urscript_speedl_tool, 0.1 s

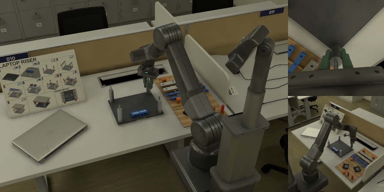R 2 1148 1594, 0 100 0, -91 0 41, 25. Base. Camera 1213, -1 61 79, 100 2 0

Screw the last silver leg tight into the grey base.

speedl(in_tool([0.000, 0.000, 0.000, 0.00, -0.01, 2.11]), a=5)
rq_move(217)
set_base([0.000, 0.000, 0.00])
